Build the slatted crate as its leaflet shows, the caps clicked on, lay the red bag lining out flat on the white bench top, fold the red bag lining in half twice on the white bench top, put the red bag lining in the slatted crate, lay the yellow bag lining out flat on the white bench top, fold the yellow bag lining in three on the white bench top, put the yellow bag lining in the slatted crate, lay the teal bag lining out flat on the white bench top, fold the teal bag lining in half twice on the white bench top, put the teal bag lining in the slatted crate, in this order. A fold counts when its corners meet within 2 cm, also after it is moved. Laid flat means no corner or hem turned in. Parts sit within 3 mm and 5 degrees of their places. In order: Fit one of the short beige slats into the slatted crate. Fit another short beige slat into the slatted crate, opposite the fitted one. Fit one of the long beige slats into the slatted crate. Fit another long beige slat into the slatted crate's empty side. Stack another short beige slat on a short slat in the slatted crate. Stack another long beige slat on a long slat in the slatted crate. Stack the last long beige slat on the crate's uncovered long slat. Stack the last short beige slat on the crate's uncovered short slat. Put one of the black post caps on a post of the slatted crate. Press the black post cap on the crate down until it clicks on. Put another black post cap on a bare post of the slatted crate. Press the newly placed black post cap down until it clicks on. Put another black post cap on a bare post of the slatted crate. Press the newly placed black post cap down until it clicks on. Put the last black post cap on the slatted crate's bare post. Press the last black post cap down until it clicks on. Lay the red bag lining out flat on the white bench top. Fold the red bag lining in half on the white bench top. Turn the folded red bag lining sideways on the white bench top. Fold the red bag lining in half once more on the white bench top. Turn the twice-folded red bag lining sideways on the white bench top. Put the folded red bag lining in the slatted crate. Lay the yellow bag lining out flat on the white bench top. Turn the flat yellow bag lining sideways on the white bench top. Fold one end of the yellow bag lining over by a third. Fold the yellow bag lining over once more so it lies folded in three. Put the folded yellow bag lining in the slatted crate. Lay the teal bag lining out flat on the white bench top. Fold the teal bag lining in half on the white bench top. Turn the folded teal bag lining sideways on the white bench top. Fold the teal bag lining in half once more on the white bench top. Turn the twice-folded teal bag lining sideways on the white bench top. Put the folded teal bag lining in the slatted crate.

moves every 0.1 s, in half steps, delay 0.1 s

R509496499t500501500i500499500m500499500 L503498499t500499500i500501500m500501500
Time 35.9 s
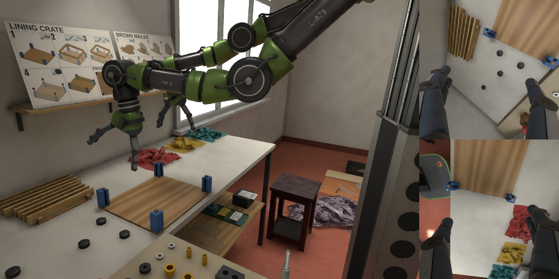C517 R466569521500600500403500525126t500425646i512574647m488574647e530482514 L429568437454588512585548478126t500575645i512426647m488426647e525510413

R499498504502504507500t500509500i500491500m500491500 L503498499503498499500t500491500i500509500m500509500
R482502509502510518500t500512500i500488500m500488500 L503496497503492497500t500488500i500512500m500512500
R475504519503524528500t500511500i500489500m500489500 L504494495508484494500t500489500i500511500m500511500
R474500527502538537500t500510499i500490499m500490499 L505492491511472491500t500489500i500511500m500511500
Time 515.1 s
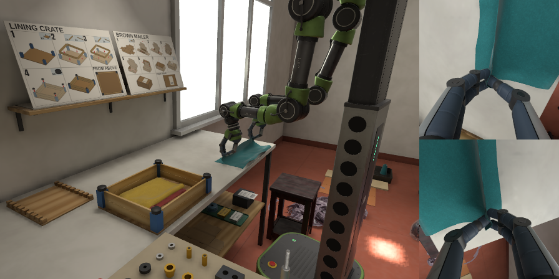C517 R571622653474595517420469552000t500493645i512505647m488505647e645546605 L523622578473595517579532448000t500502645i512494647m488494647e585548515

R478538514 L477538513497500495500
R486526510499500497500 L484526509499500497500
R489516507t500514493 L489516507499500497500i500514494
R492506504t500508495i500494496m500493496 L492506506t500492495i500508496m500507496
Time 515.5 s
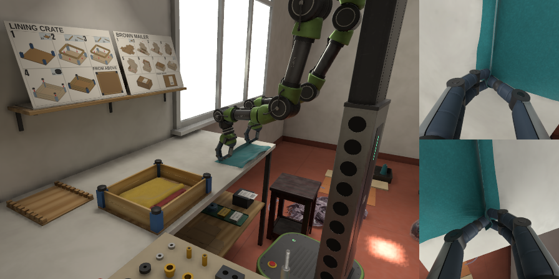C517 R567629655477596515420472552000t500494645i512505647m488505647e636543611 L519629580476596515580528447000t500502645i512494647m488494647e578547522

R494500504t500497499i500504499m500504499 L494502504t500505499i500497499m500497499
R494498504t500489500i500511500m500511499 L492500504t500515500i500490499m500490500
R492496506t500488502i500512501m500512500 L492496504t500516501i500489500m500488501
R492486506502500501500t500489502i500510501 L490486505501500503500t500514501i500490500m500489501
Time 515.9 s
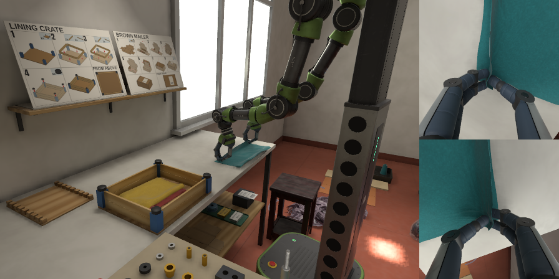C517 R566629656477596515420472552005t500488644i512510646m488510646e634542613 L518629581477596515581527447003t500510645i512489646m488490646e576547524

R489472507503500503500t500496500i500505500m500505500 L489472507503500505500t500506500i500495500m500495500
R487452508506500508500t500499500i500501500m500501500 L486452510506500508500m500499500
R484438509507500511500 L483436511509500511500t500499500
R487438508508500513500 L486436510508500513500
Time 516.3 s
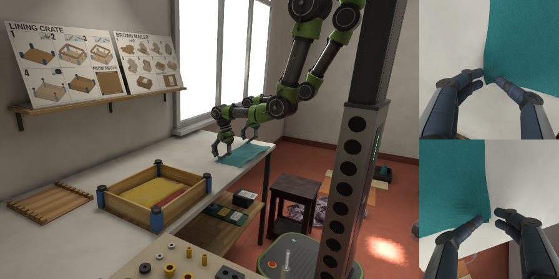C517 R564624658474595517420469552019t500482645i512517647m488517646e634542612 L516624583474595517580531448019t500519645i512482646m488483646e577547524

R489448507507500511500 L489448507507500511500i500501500
R494466504 L495468503504500508500
hold
R497492501501500503500
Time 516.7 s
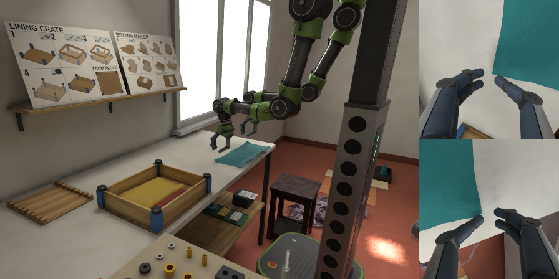C517 R562616659469593520422463551018t500482646i512517647m488517647e637543610 L514616584469593520578537449018t500518646i512483646m488483647e579547521

hold
hold
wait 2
Rt500497500i500503500m500503500 Lt500503500i500497500m500497500
hold
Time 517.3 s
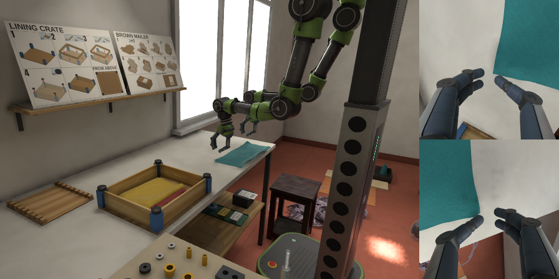C517 R562616659469593521422463551018t500482646i512517647m488517647e637543610 L514616584469593520578537449018t500518646i512483646m488483647e579547521

hold
hold
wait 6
B500501497
B499505487
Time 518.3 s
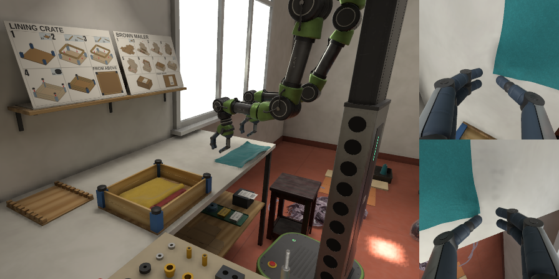C517 R562616659469593521422463551024t500479646i512520647m488520647e637543610 L514616584469593520578537449023t500521646i512480646m488480647e579547521

B498511472
B497516458
B497521446
B496524437
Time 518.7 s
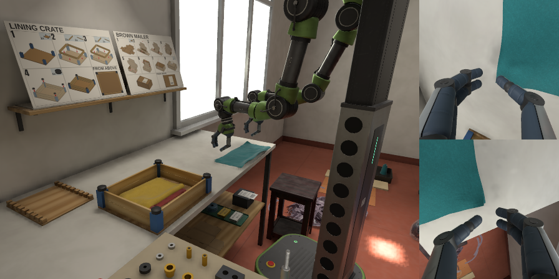C517 R571616662471593523427463558024t500479646i512520647m488520647e640543607 L516616592470593523572537442023t500521646i512480646m488480647e576547523

B496527430
R501500498 B496528426
B496528425
B496527428
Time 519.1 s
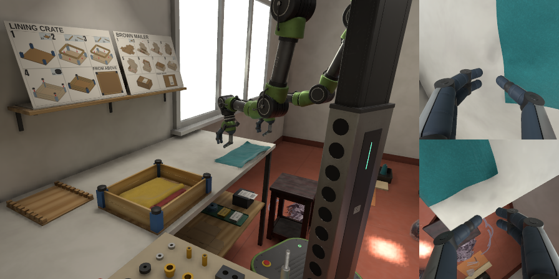C517 R591616664476593529441463572024t500479646i512520647m488520647e647543596 L522616607476593529559537428023t500521646i512480646m488480647e567547527

B496525435
B497521444
B498517455
B498512468
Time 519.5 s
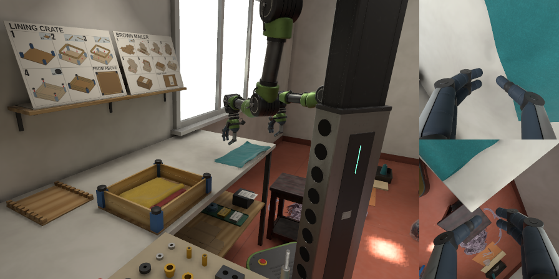C517 R610616663483593533456462582024t500479646i512520647m488520647e653543584 L532616620482593533543537418023t500521646i512480646m488480647e559547534

B499506482
hold
hold
hold
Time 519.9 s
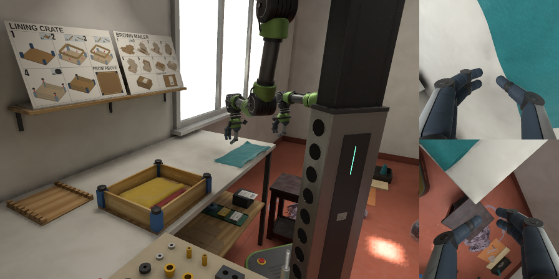C517 R613616662484593534459463583024t500479646i512520647m488520647e653543582 L533616622483593533541537417023t500521646i512480646m488480647e558547535

hold
hold
hold
R492498493500494500500 L499498491500494500500
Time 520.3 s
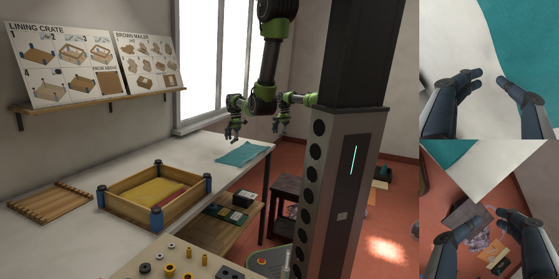C517 R613616662484593534459463583024t500479646i512520647m488520647e653543582 L534616622483593533541537417023t500521646i512480646m488480647e558547535

R483498488500486500500 L497498484498486499500
R463498479498474499500 L493498470496474499500
R445498469498460499500 L490500456495460496500
R424498457499446502500 L485500440495446496500
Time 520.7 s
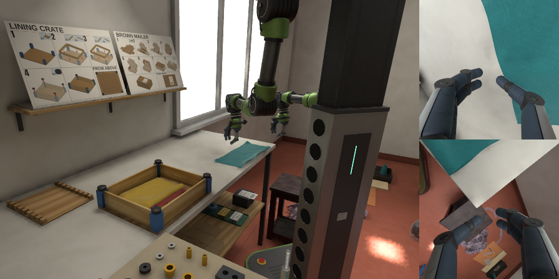C517 R610616660481593532452463579024t500479646i512520647m488520647e653543581 L533616620481593530548536420024t500521646i512480646m488480647e558547534

R410498448499436504500 L480498428494436498500
R399498442503430505500 L478498421494430500500
R399500442504430506500 L479498419495428503500
R406510447506434508500 L479500419496426505500
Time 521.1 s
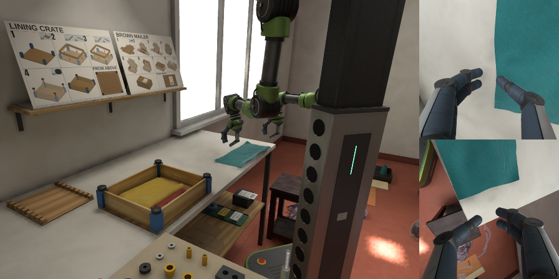C517 R594616652469592523428462557024t500479646i512520647m488520647e649543580 L529616608473594519574533441024t500521646i512480646m488480647e559548527

R419518453506442508500 L479500419499426508500
R438526464504456508500 L479500419501426511500
R458528475504470506500 L478500421504426514500
R477524486503482503500 L480504421506428515500
